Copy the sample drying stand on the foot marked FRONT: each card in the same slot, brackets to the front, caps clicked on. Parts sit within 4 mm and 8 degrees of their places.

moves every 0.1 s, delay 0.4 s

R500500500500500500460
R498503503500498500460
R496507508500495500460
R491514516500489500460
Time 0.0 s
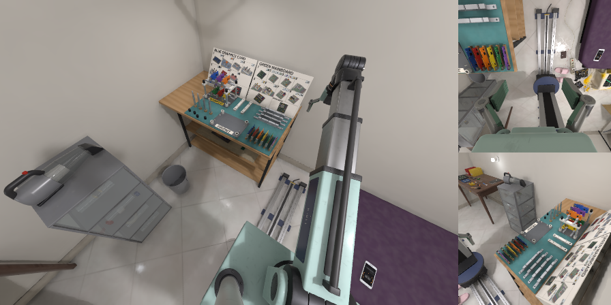C555 R608625395500600500583500445096e600576373

R486520524500484500470
R481526531500479500500
R479529535500477500500
R479531537500476500500
R478531537500475500500
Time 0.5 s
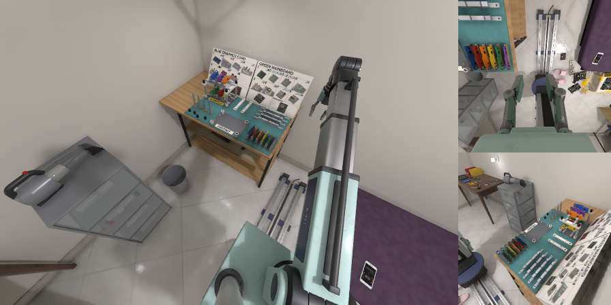C555 R605630400500600500590500455027e598579377

R478531537500475500500
R478531537500475500500
R478531537501476500500
R479531536501476500500
R478530536501475500500
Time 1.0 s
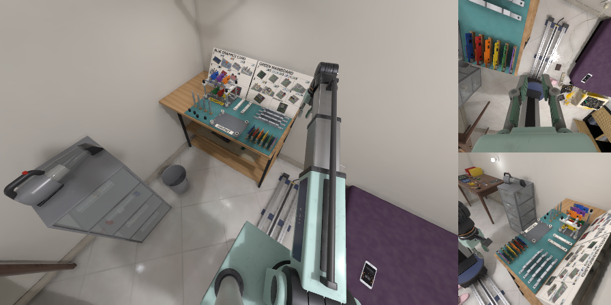C555 R597641414500600499599500485028e590589390

R479531536500475500500
R478531537500475500500
R478531537500476500500
R478530537500476501500
R478531537500475501500
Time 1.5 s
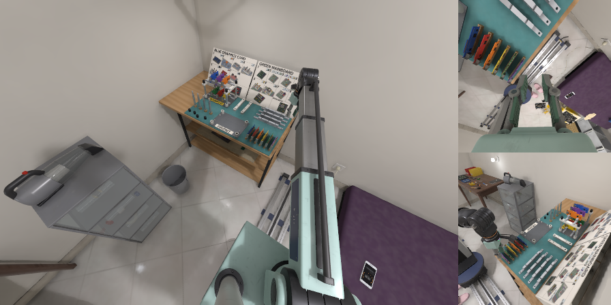C555 R588654428500600500598500519028e583600404

R479531537500475500500
R479532536501475500500
R479533535501475500500
R480535534500476500500
R483536530500477500500
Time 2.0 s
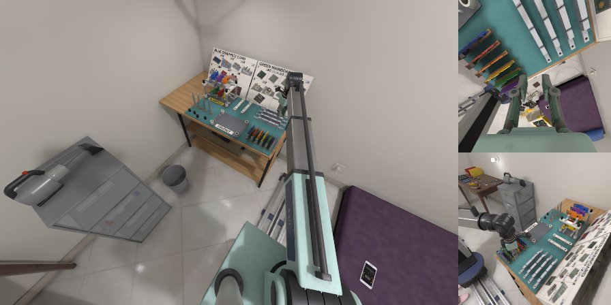C555 R579666444500600500586500552028e576611419

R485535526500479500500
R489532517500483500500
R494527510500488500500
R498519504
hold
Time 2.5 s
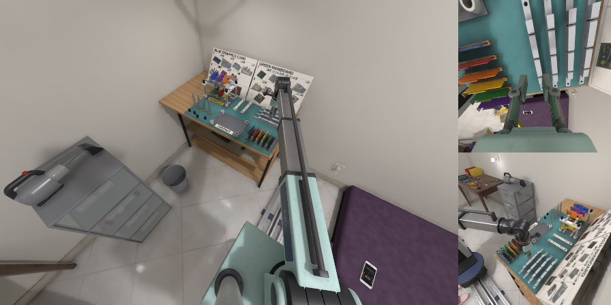C555 R572680457500600500564500577028e569623432

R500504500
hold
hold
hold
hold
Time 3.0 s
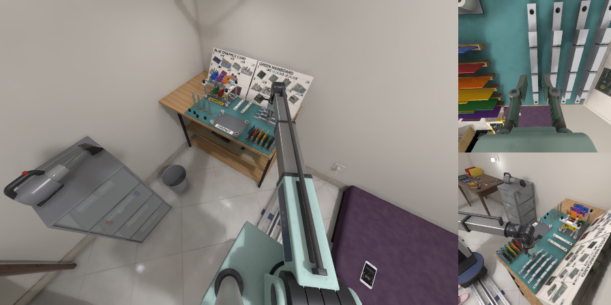C555 R570688459500600500555500583028e567630435

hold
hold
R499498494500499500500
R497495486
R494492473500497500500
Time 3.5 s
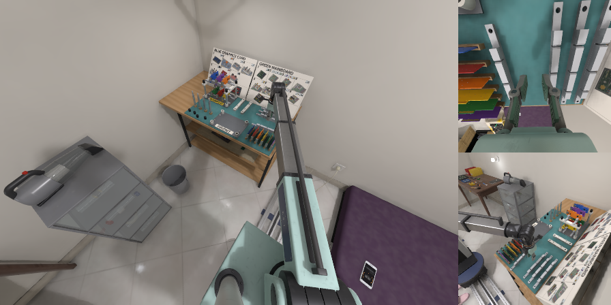C555 R570688459500600500555500583028e568630435

R492491463500496500500
R492494459500496500500
R493499461500496500500
R495505471
R496509482500498500500
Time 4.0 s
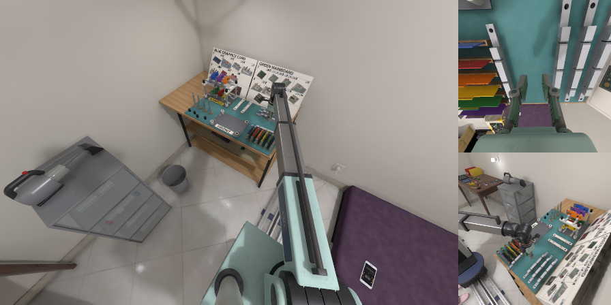C555 R568686451500600500553500585028e566628428

R498508492
R499505497500499500500
hold
hold
hold
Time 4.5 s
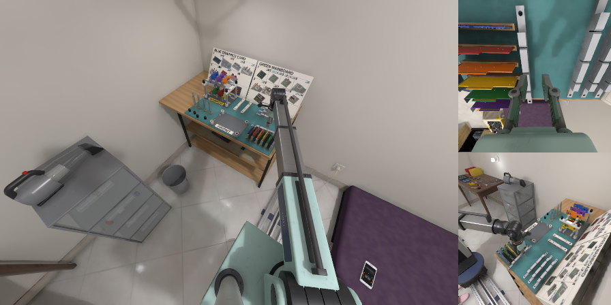C555 R567687441500600500550500587028e564629417

R500492500
R499485498
R496486493
R494495488500501500500
R494507488
R496514492
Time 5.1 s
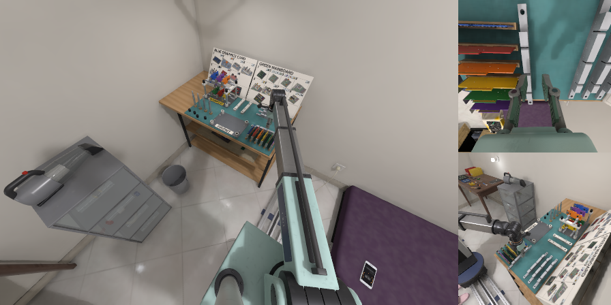C555 R567687441500600500549500587028e564628416

R498512497
R499507499
hold
hold
hold
